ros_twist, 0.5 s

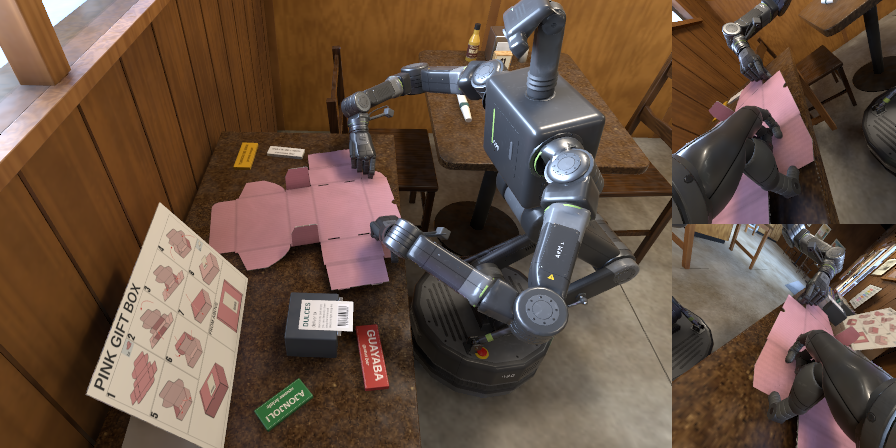R 429 -178 15, -1 20 -98, -1 98 20, 34, tips 17 7 113, 18 66 104, 6 44 63, -10 42 57, -21 41 51. L 429 120 15, 0 -20 -98, 0 98 -20, 32, tips 17 -9 112, 18 -67 104, 6 -45 63, -10 -41 57, -22 -41 51. Base. Camera 690 922 899, -10 -71 -70, -99 15 0

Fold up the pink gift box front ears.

right_twist: {linear: {x: 0.000, y: -0.004, z: -0.022}, angular: {x: -0.35, y: -0.02, z: -0.01}}
right_gripper: {position: 0.019}
right_thumb: {thumb_x: 0.001, thumb_y: 0.011, thumb_z: -0.002}
right_index: {index_x: 0.002, index_y: -0.006, index_z: -0.002}
right_middle: {middle_x: 0.000, middle_y: 0.001, middle_z: 0.000}
right_ring: {ring_x: 0.000, ring_y: 0.000, ring_z: 0.002}
right_little: {little_x: -0.001, little_y: 0.000, little_z: -0.001}
left_twist: {linear: {x: 0.000, y: 0.005, z: -0.022}, angular: {x: 0.36, y: 0.00, z: 0.01}}
left_gripper: {position: 0.018}
left_thumb: {thumb_x: 0.001, thumb_y: -0.013, thumb_z: 0.000}
left_index: {index_x: 0.000, index_y: 0.007, index_z: -0.001}
left_middle: {middle_x: 0.000, middle_y: -0.002, middle_z: 0.000}
left_ring: {ring_x: 0.000, ring_y: 0.000, ring_z: 0.000}
left_little: {little_x: 0.000, little_y: 0.000, little_z: 0.000}
cmd_vel: {linear: {x: 0.000, y: 0.000}, angular: {z: 0.000}}
